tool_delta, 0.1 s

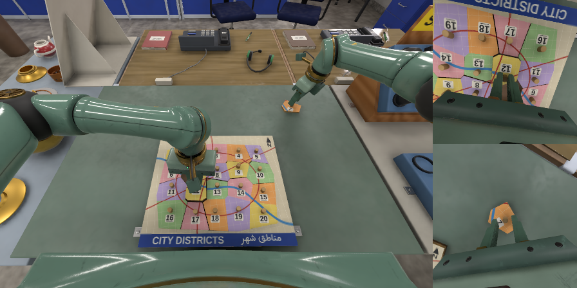R 310 460 505, -11 98 13, 76 0 65, 29. L -58 456 166, -1 98 -17, -100 0 7, 11. Base. Head 0 57. Camera 501, 0 84 54, 100 0 0

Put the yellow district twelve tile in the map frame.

R499500508 L499500508500500500489 B500500500
